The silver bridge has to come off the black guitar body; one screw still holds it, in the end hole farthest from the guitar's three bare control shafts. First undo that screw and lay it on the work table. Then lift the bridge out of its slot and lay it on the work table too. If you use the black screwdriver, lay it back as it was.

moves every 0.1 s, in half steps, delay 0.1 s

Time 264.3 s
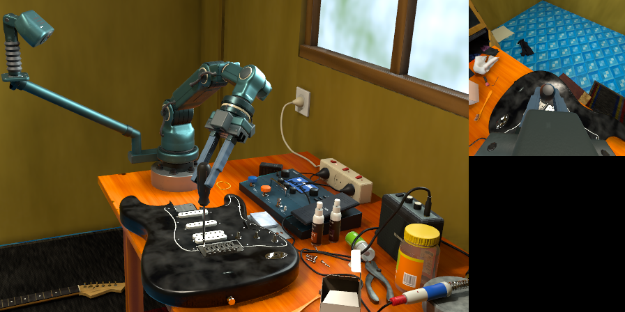C520 R490611520461575447419500559023

hold
hold
R503510499502484501500
R504510501503468499500
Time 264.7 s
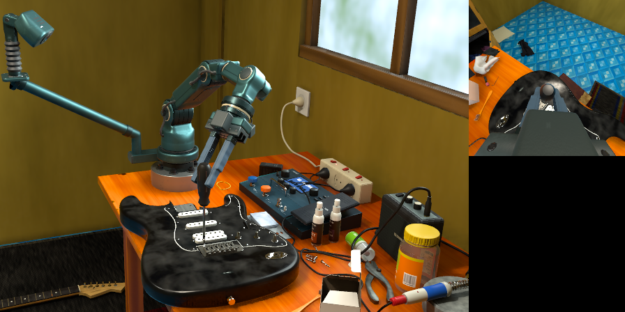C520 R490611521461575446419500559023

R505512503503446499500
R506512506503432499500
R506512506503426499500
R506512506506426499500
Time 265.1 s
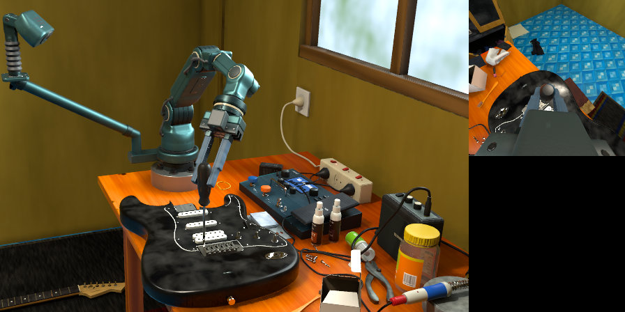C520 R491611521478574437405500533023

R504512505506432499500
R504512505506438499500
R501512506504446501500
R501512506506450502500
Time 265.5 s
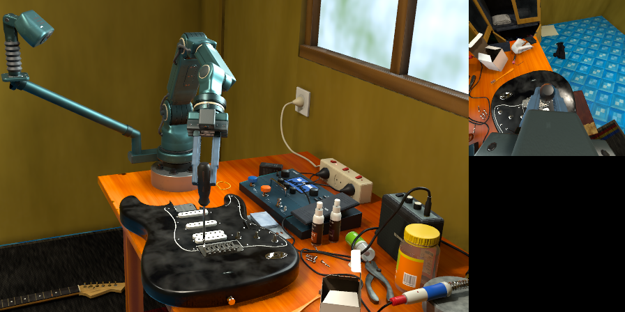C520 R492611520503574433400500495023

R501512506506452502500
R501512506505452503500
R501512506505448503500
R501512506507444504500
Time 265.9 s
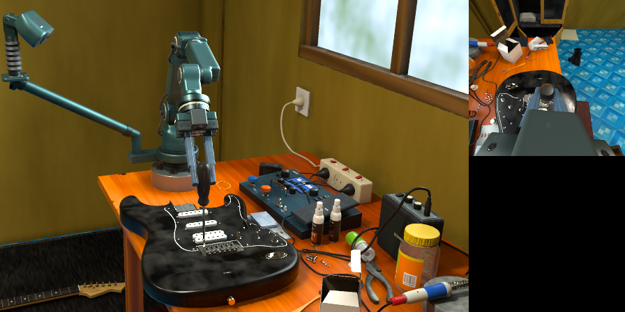C520 R492611521521574436405501470023

R504512505507436504500
R503512507504428505500
R503512507504426505500
R503512507502430504500
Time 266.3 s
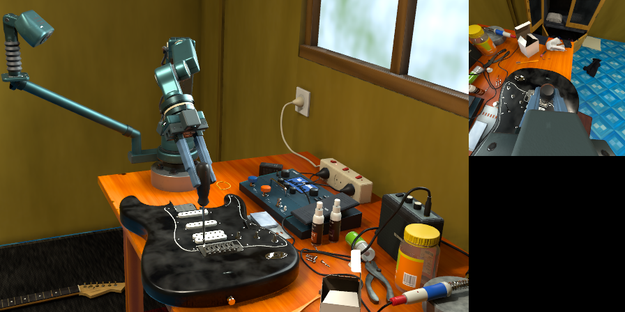C520 R492611521541574447421501439023

R503508502502458504500
R506502499502494504500
R503496495502532504500
R501492496502558504500
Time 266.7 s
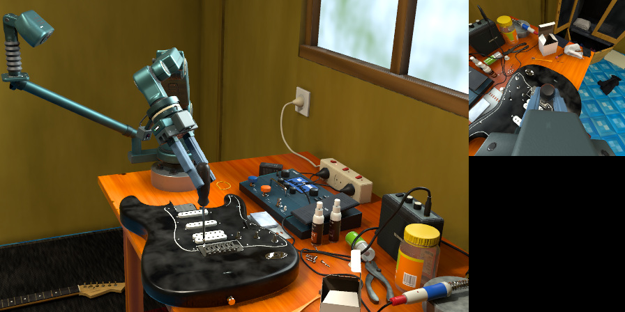C520 R493611521550575456434500425023

R498492496501568503500
R495492497500568500500
R497496498500562500500
R496498499500556500500
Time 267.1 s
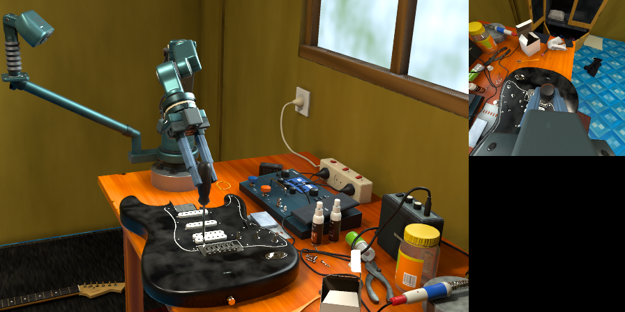C520 R493611520532576444414500450023

R496498499500552500500
R496498499498550499500
R498498499498550499500
R498498499498552499500
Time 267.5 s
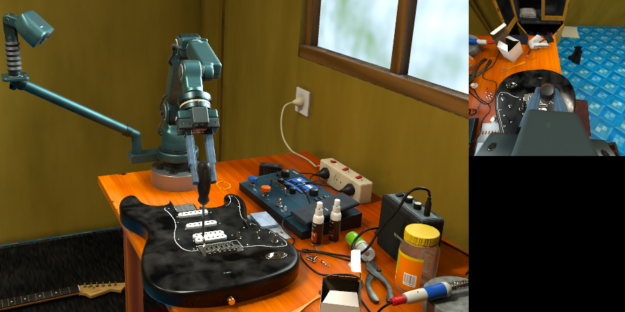C520 R492610520511576436402499482023

R496500499498558499500
R494500501498566499500
R493498500498574499500
R493498500498578499500
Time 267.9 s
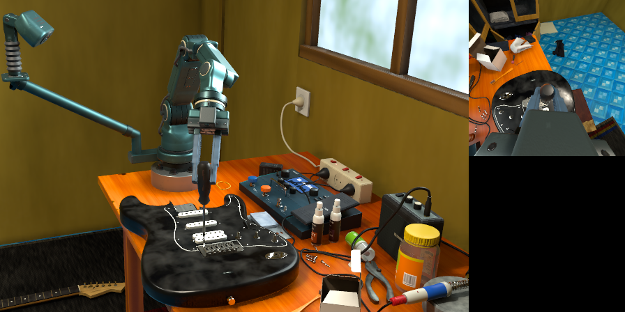C520 R491610520490576436401499515023

R494498501498572499500
R496500502498562499500
R497500505500546500500
R498502503500528500500
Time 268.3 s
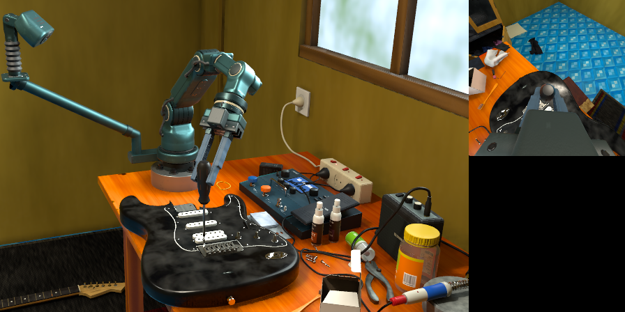C520 R490610520466575444415500552023

hold
hold
hold
hold
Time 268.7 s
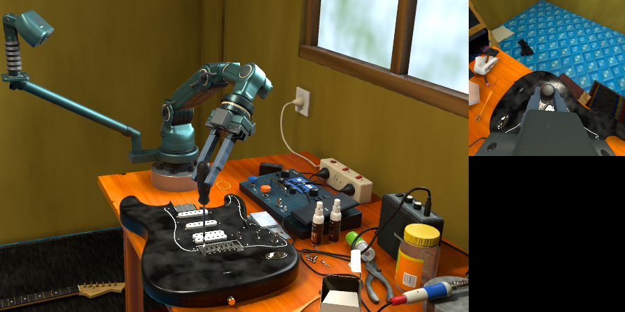C520 R490610520461575447419500559023

R500500500
R499502502
R499510502
R499516502500498500500
R502514501500484500500
R505510503500464500500
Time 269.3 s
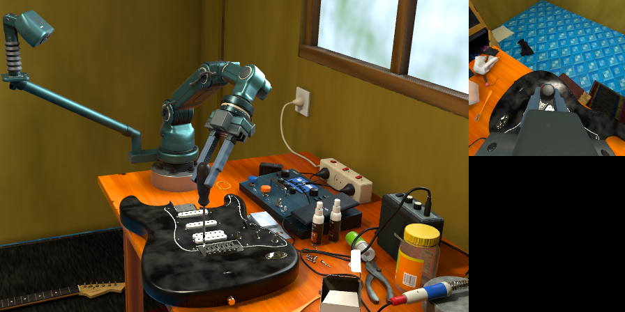C520 R490611521461575447419500559023

R507512504502444501500
R507512504503430499500
R507512504503426499500
R504512505506426499500
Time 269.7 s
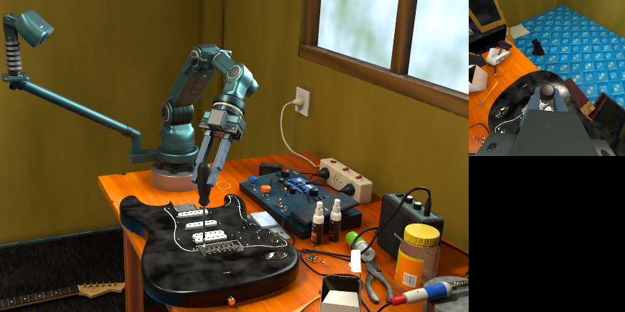C520 R491611520479574436405500532023

R504512505504432501500
R504512505504440501500
R501512506506446502500
R501512506506450502500
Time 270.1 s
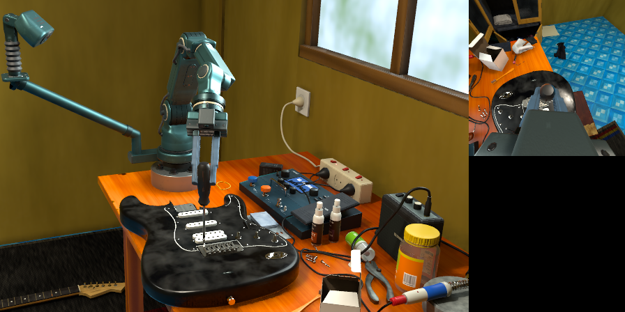C520 R492611520504574433400500495023

R501512506506452502500
R501512506505452503500
R501512506507448504500
R501512506507442504500
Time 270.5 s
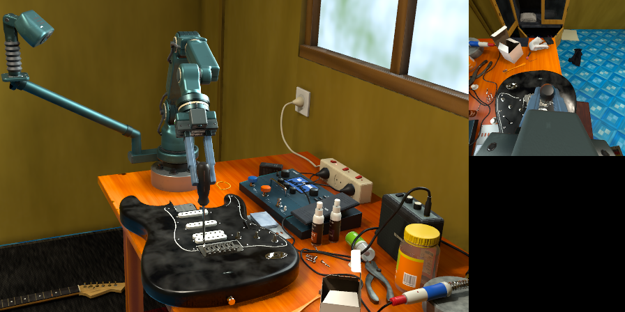C520 R492611520521574436405501469023

R504512505506434506500
R503512507504428505500
R503512507504426505500
R501510506502434504500
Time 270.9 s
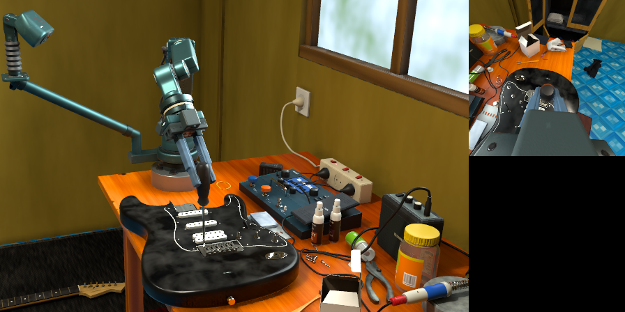C520 R492611520542574448421501438023

R503506502502462504500
R506502499501498506500
R503496495502534504500
R501492496502558504500
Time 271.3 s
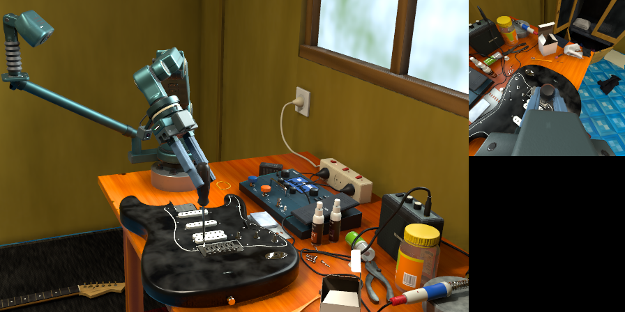C520 R493611521551575457435501424023

R496492495502568501500
R495492497500568500500
R496496499500562500500
R496498499500556500500
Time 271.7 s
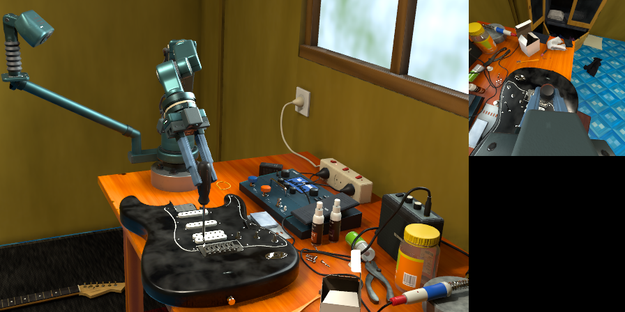C520 R492610520530576442411500454023

R497498501500552500500
R497498498498550499500
R498498499498550499500
R496498499498552499500
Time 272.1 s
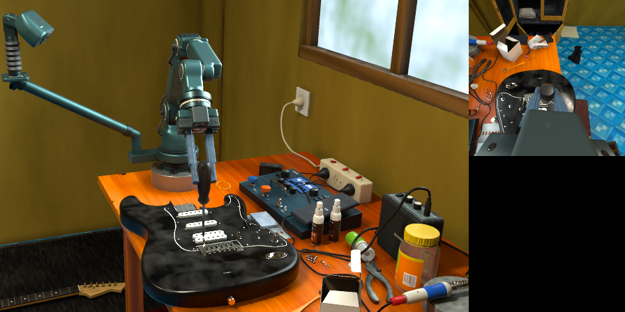C520 R492610520513576437402499479023

R494500501500558500500
R494500501500566500500
R494498501498574499500
R494498501497578501500
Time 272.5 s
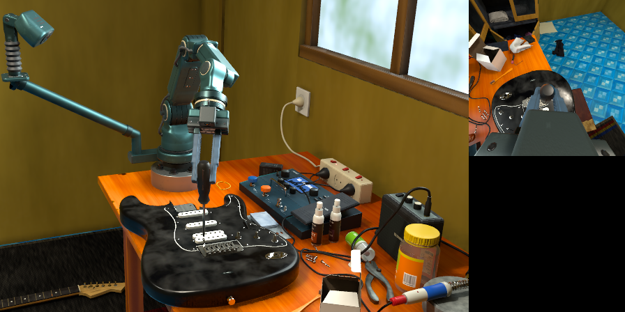C520 R491610520489576436401499515023

R494498501497572501500
R494500501497562501500
R496502502498544499500
R498502503498526499500
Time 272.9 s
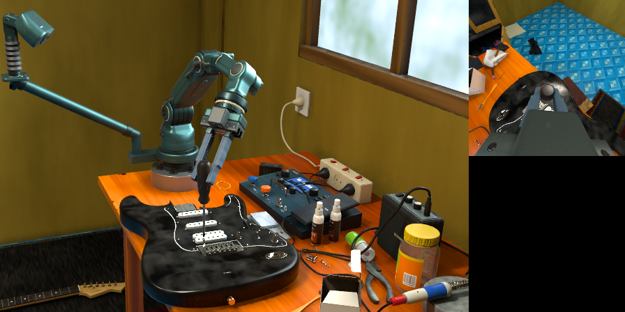C520 R490610520465575444415499553023

hold
hold
hold
hold
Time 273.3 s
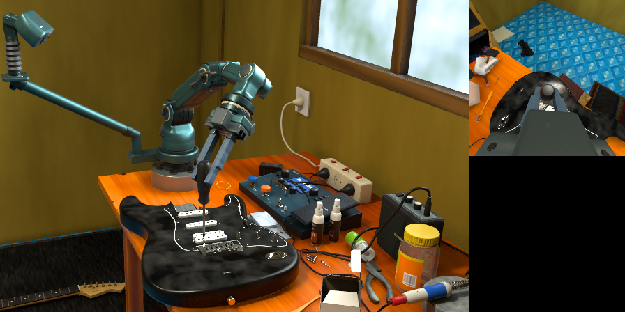C520 R490610520461575447419500559023

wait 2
R501500503
R501502503
R502510501
R500516500503498499500
R503514499502484501500
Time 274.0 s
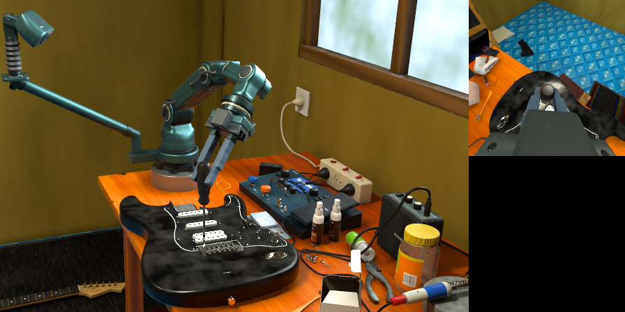C520 R490611521461575447419500559023

R504510501501466498500
R507512504501444498500
R507512504501432498500
R506512506503424499500
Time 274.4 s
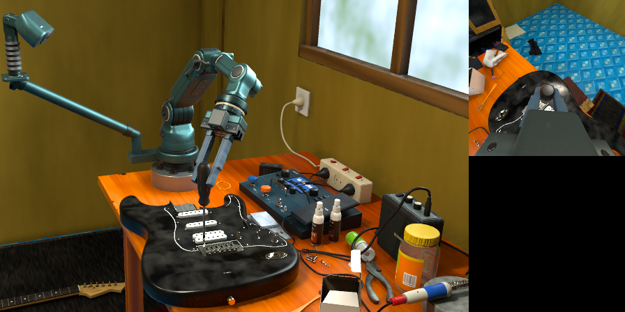C520 R491611520472575440409500542023

R506512506506426499500
R504512505506432499500
R504512505506440499500
R501512506506446502500
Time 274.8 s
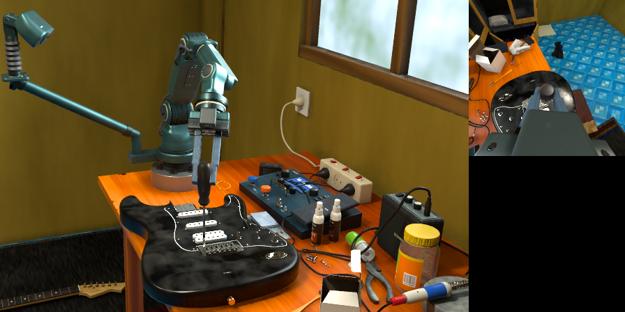C520 R492611520501574433400500499023

R501512506506450502500
R501512506506452502500
R501512506505450503500
R501512506505448503500
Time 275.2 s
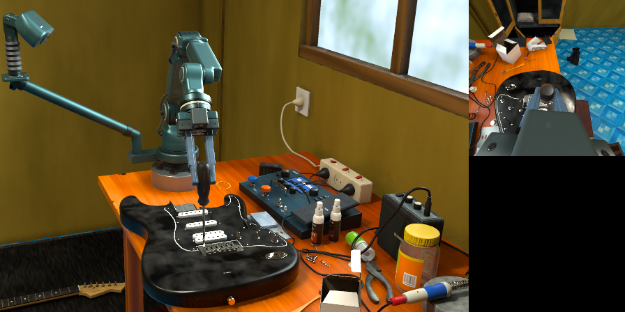C520 R492611520519574435404501472023

R501512506507442504500
R504512505506434506500
R504512505504428505500
R503512507504426505500
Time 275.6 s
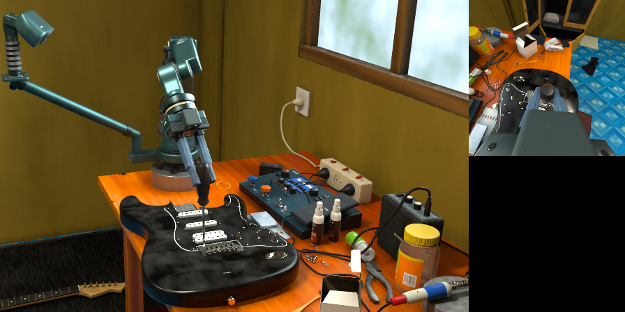C520 R492611520539574446418501442023

R501510506502434504500
R503506502502462504500
R506502499502498504500
R503496495502534504500
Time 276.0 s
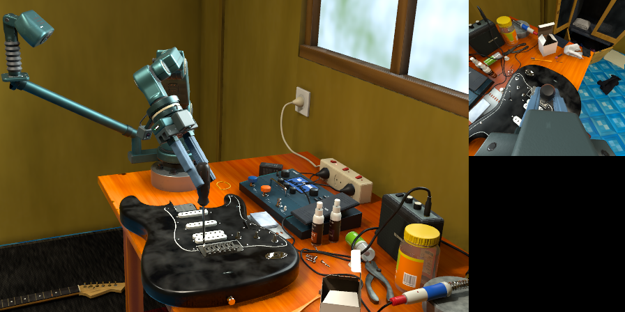C520 R493611520551575457435501424023

R501492496502558504500
R496492495501570503500
R494492498500570500500
R496496499500562500500
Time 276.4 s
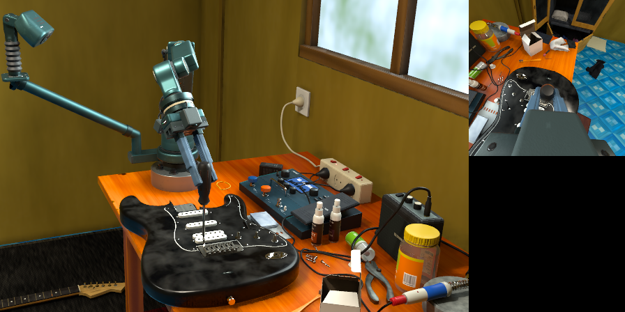C520 R493610520534576445416500447023

R496496499498556499500
R497498498500552500500
R497498498498550499500
R498498499498550499500
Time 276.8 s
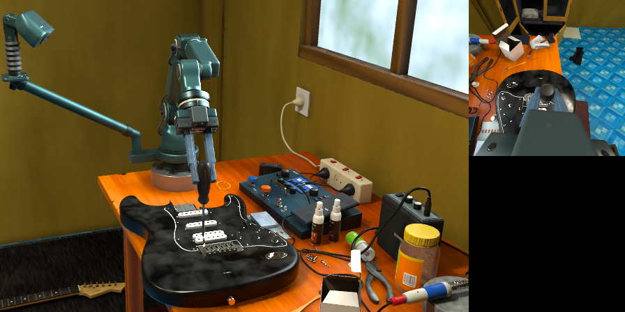C520 R492610520513576436402499479023

R497498501498552499500
R496500502500558500500
R494500501500566500500
R493498500498574499500
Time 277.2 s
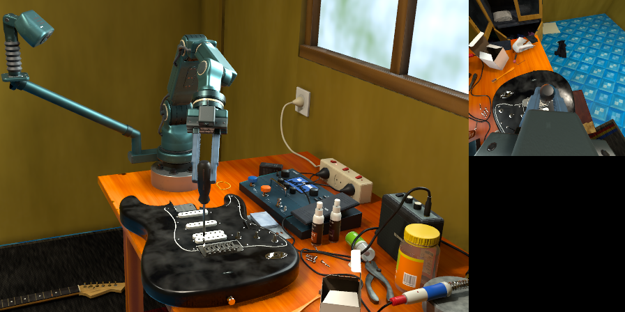C520 R491610520492576436401499511023

R493498500498578499500
R493498503498572499500
R495500504497562501500
R497502505497544501500
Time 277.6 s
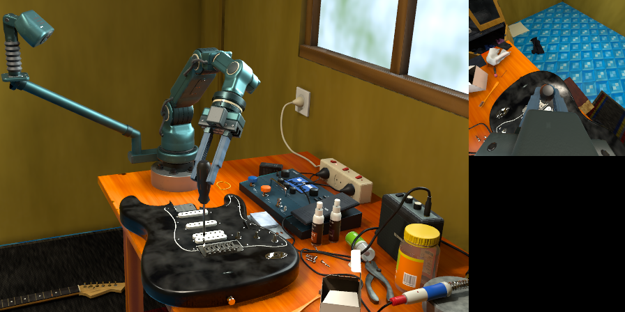C520 R490610520470576442411500546023

hold
R499500502500510500500
hold
R500500500
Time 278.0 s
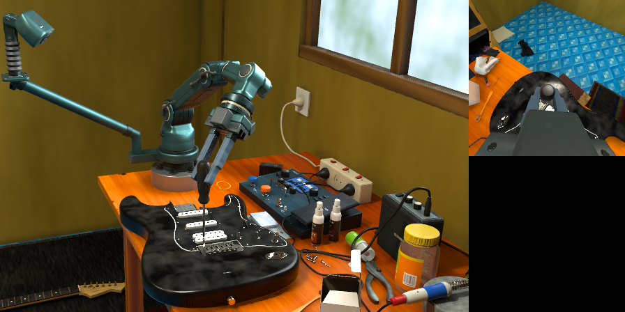C520 R490610520461575447419500559023

hold
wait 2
R500502500
R500510500
R502516501500498500500
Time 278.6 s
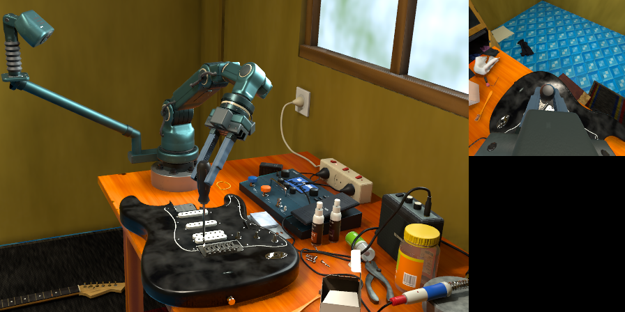C520 R490610520461575447419500559023

R503514502500484500500
R505510503500466500500
R507512504501446498500
R507512504503432499500
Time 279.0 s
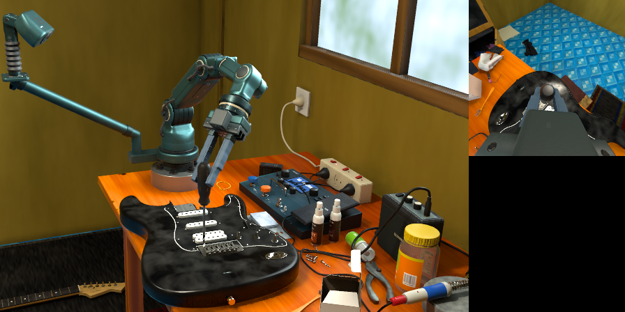C520 R491611521469574441411500546023

R507512504504424498500
R504512505506424499500
R504512505506432499500
R504512505504440501500
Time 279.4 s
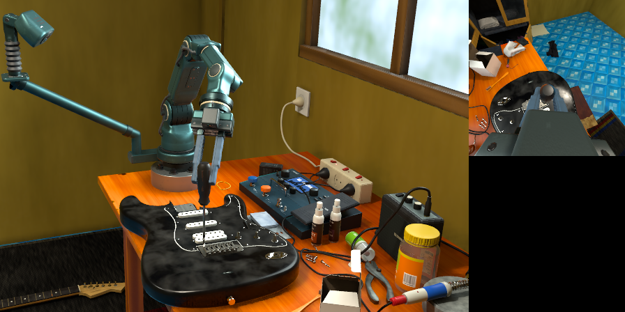C520 R491611520496574433400500507023

R503512507506446502500
R501512506506450502500
R501512506506452502500
R501512506506452502500
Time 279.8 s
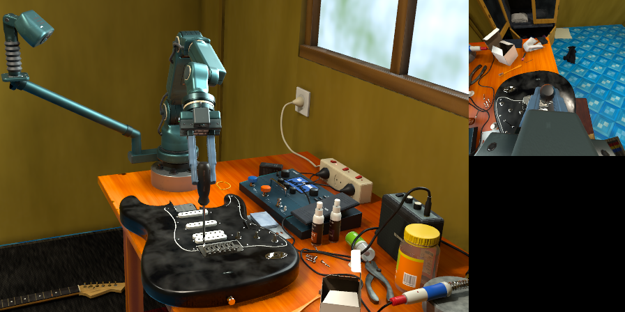C520 R492611520513574434402500481023

R501512506507448504500
R501512506507442504500
R504512505504434505500
R503512507504428505500
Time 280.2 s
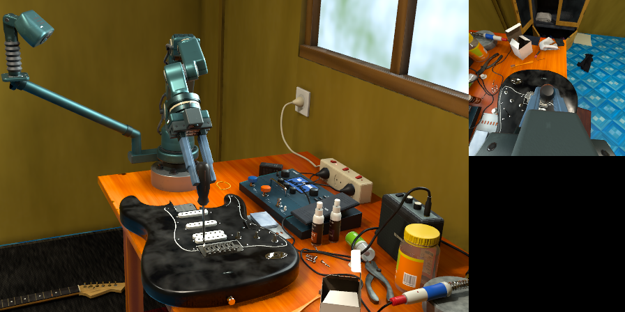C520 R492611520531574440411501455023

R503512507504426505500
R502510504502434504500
R503506502502462504500
R507502497501498506500
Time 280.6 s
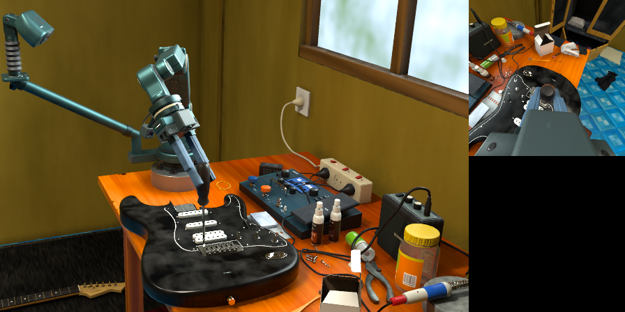C520 R493611521552574457436501424024

R503496495501534506500
R501492496502558504500
R496490495500568500500
R494492498500570500500
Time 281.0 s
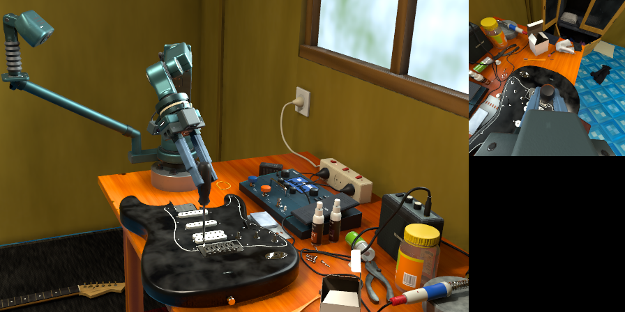C520 R493610520538576447418500442023

R494496498500562500500
R496498499500556500500
R497498498498552499500
R498498499498550499500
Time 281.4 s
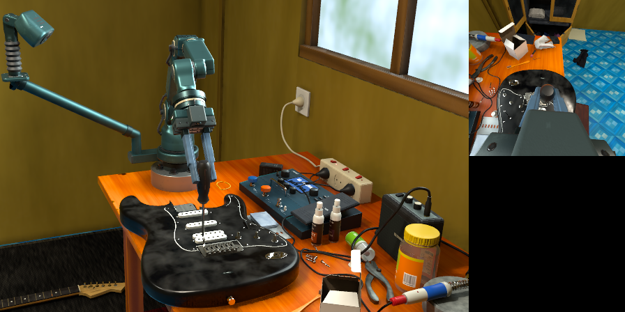C520 R492610520520576438405500469024

R498498499498550499500
R497498501498552499500
R494500501500560500500
R494500501500566500500
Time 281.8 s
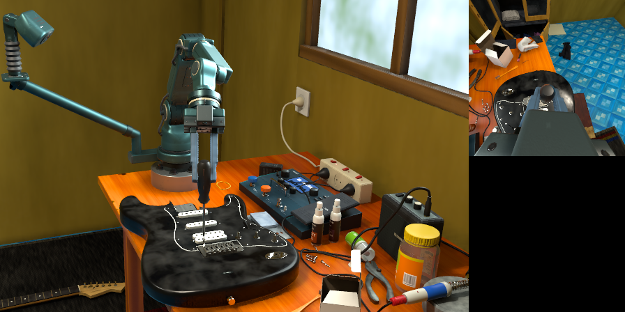C520 R492610520499576435400500501024

R493498500498574499500
R492498502498578499500
R493498503497572501500
R495500504497562501500
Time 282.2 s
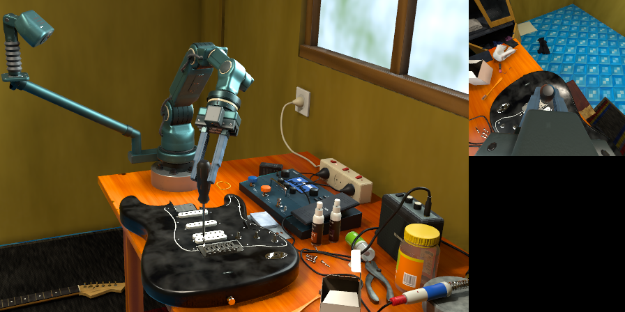C520 R490609520472576441409500542024

R498502503498544499500
hold
R499502502500510500500
R500500500
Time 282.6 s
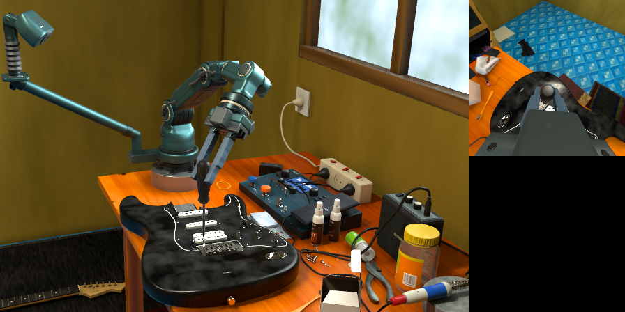C520 R490610520462575447419500559024

hold
hold
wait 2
R500500500501500498500
R500504500
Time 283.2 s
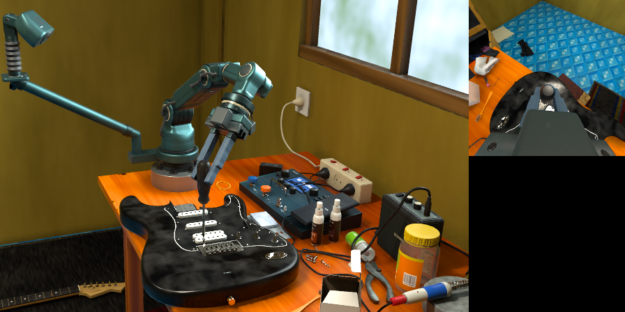C520 R490610520461575447419500559024

R500510500
R500516500500498500500
R503514502500486500500
R505510503500470500500
